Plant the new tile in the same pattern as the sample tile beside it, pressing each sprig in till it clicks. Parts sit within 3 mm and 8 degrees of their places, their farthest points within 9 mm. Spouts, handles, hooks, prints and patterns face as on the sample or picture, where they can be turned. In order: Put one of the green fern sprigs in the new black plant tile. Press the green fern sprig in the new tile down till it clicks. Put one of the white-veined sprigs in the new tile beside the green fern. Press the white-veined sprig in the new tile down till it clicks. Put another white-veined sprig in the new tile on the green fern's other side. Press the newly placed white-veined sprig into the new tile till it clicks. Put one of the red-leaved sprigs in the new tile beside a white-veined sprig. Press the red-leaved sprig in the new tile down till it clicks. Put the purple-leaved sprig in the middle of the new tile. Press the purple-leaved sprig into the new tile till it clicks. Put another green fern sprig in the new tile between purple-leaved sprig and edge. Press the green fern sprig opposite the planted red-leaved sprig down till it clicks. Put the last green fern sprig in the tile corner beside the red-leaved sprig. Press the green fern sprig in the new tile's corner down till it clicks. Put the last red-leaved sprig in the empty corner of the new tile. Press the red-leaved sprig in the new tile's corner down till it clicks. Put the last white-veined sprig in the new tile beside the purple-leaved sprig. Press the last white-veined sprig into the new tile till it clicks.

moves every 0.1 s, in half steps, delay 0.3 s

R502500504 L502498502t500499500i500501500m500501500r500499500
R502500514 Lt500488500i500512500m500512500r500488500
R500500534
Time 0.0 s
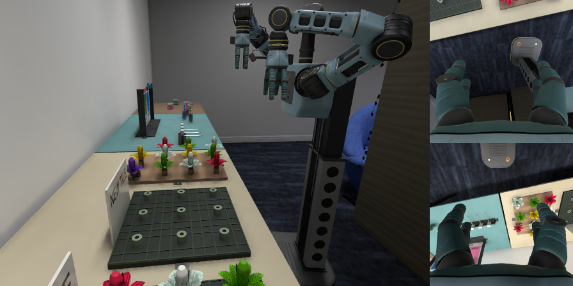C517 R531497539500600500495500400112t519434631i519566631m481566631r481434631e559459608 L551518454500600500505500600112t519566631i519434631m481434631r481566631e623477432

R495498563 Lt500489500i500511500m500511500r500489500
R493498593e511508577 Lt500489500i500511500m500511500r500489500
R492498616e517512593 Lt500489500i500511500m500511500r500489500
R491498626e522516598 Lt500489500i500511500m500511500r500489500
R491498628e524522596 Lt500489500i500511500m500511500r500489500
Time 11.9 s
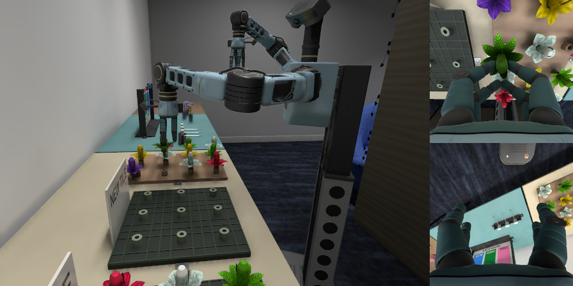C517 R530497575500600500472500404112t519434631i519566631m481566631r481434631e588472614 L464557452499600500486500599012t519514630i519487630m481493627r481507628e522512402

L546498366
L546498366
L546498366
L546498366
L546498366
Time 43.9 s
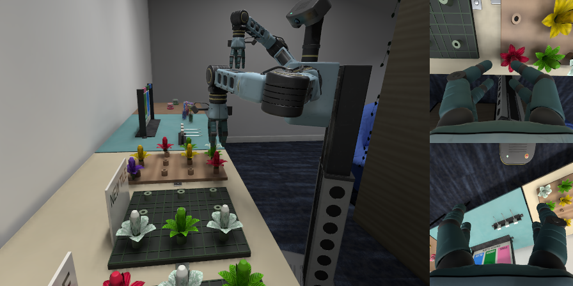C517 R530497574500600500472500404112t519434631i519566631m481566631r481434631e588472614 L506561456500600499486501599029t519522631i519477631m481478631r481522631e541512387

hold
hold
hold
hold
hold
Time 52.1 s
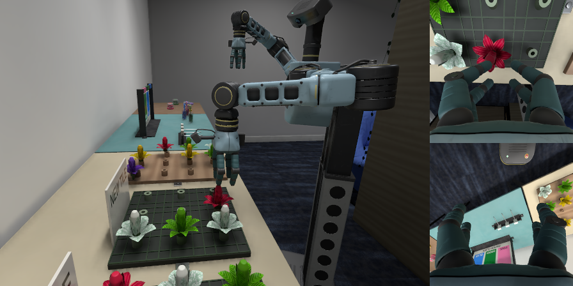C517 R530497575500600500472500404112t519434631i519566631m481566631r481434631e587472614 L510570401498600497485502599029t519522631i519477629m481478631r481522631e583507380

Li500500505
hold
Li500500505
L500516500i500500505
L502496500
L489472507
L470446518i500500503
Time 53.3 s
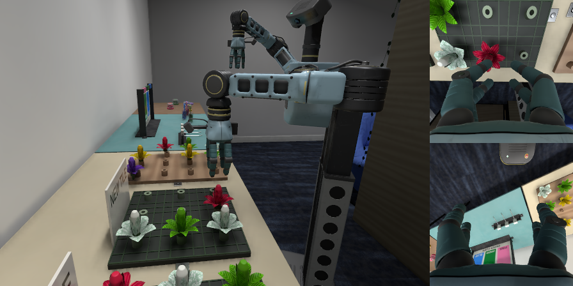C517 R529497574500600500472500404112t519434631i519566631m481566631r481434631e587472614 L503562405500600499486500599029t519522631i519478634m481478631r481522631e578508379

L386498570
L386498572
L386500572
L386500572
L386500572
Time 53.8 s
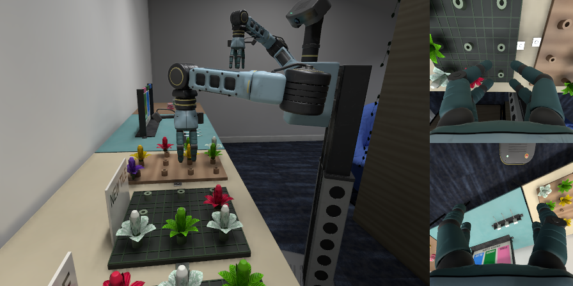C517 R529497574500600500472500404112t519434631i519566631m481566631r481434631e588472614 L480560418501600500486500599029t519522631i519477631m481478631r481522631e551510383

L386500572
L386500570
L389504568
L395510565
L414520555
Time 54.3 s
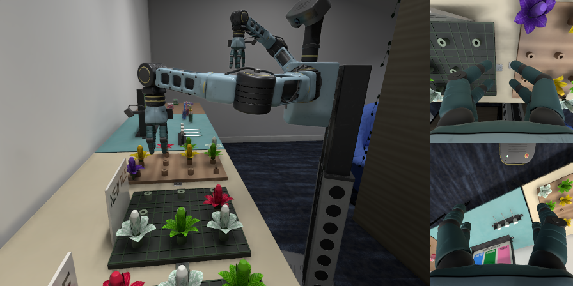C517 R529497574500600500472500404112t519434631i519566631m481566631r481434631e588472614 L456560433501600500486500599029t519522631i519477631m481478631r481522631e526512398

L440530537
L466530520
hold
hold
hold
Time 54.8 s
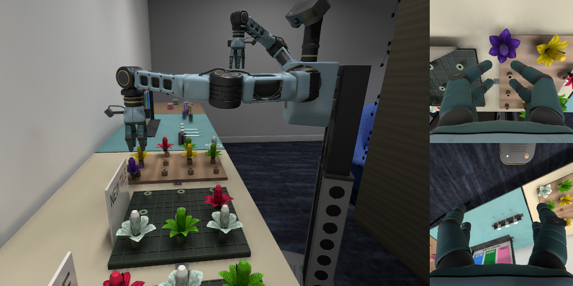C517 R529497575500600500472500404112t519434631i519566631m481566631r481434631e588472614 L437563445501600500486500599029t519522631i519477631m481478631r481522631e510513420

hold
hold
L502524502
L502548504t500499500i500501500
L504566503t500496499i500507498m500505499r500495499
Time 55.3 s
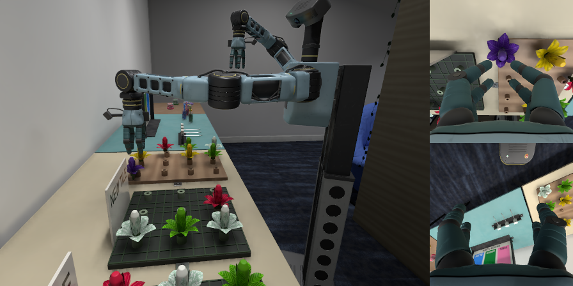C517 R530497574500600500472500404112t519434631i519566631m481566631r481434631e588472614 L436565445500600500486500599029t519522631i519477631m481478631r481522631e509514422

L502566502t500495500i500506500m500504500r500496500
L504548500t500498500i500503500
L502528500t500496499i500505499m500505499r500495499
L504512502t500495500i500504500m500504500r500496500
Li500504500m500504500r500496500
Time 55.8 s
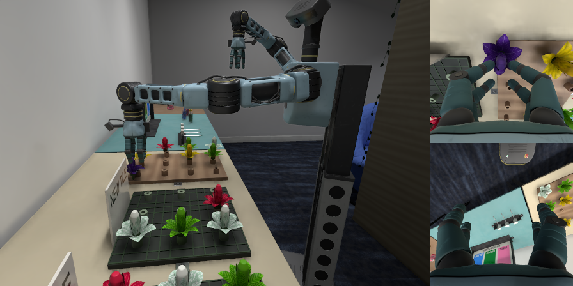C517 R529497574500600500472500404112t519434631i519566631m481566631r481434631e588472614 L436575446500600500486500599020t519518631i519482631m481481631r481519631e509517423

Lt500502501i500499501m500503501r500497501
L502500500t500502500i500499500m500504501r500496501
Lt500497499i500503499m500501500r500499500
Lt500493498i500508497m500505498r500495498
Lt500490497i500513496m500509496r500491496
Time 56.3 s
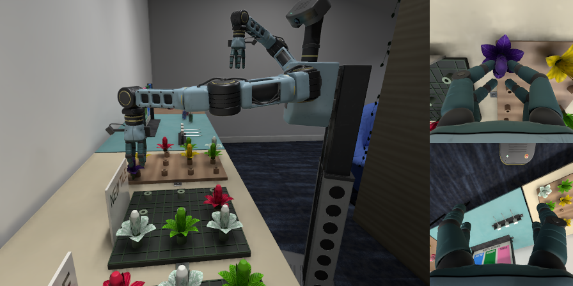C517 R530497575500600500472500404112t519434631i519566631m481566631r481434631e588472614 L436578446500600500486500599017t519517632i519483631m481486631r481514631e510519423

Lt500490496i500515494m500510495r500490495
hold
L506496499t500491497
hold
hold
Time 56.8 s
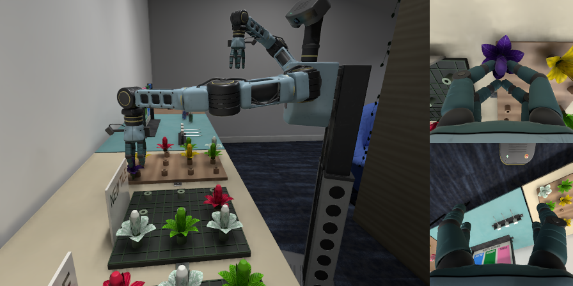C517 R530497574500600500472500404112t519434631i519566631m481566631r481434631e588472614 L436578446500600500486500599013t519514631i519485631m481494628r481507628e509519423

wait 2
L504492502
L504474502
L504450502
L504418500
L508392497
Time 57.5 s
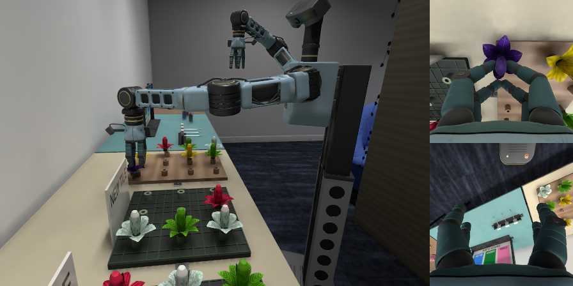C517 R530497574500600500472500404112t519434631i519566631m481566631r481434631e588472614 L436578446500600500486500599012t519513631i519485631m481494628r481506628e510519423

Re498500498 L525382487e509450477
L547388474
L575420455
L598450440
L608478425
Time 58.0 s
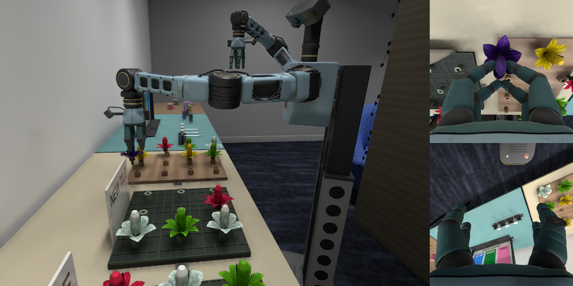C517 R529497575500600500472500404112t519434631i519566631m481566631r481434631e588472614 L437561445499600500486500599011t519513631i519486631m481494628r481506628e510512420

L609492416
L602498407
L595500402
L588500395
L586500391
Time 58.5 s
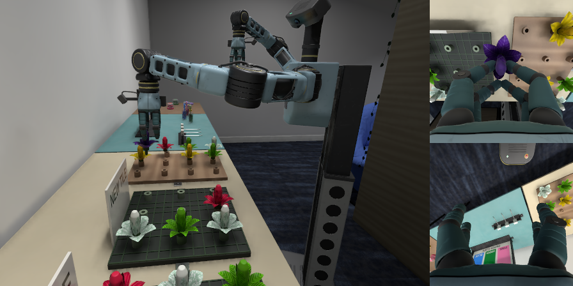C517 R530497574500600500472500404112t519434631i519566631m481566631r481434631e588472614 L455550433498600500486500599011t519513631i519486631m481494628r481506628e523509400

L583502389
L584508391
L578526396
L571546405
L554572429
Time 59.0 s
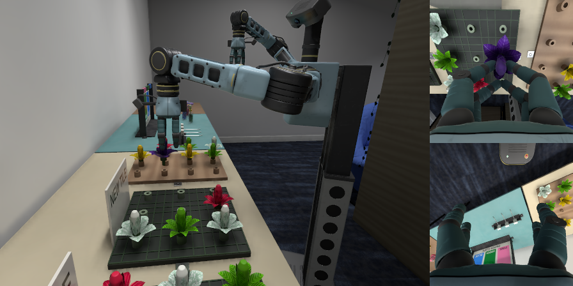C517 R530497574500600500472500404112t519434631i519566631m481566631r481434631e588472614 L472551412499600500486500599011t519513631i519486630m481494628r481506628e544510386

L537590455
L519586478e518506496
L509568491
L504540500
hold
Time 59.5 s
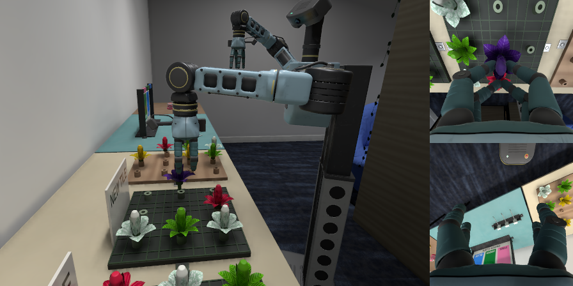C517 R530497574500600500472500404112t519434631i519566631m481566631r481434631e588472614 L485561394500600500486500599011t519513631i519486630m481494628r481506628e561509380

L504504502
hold
hold
hold
hold
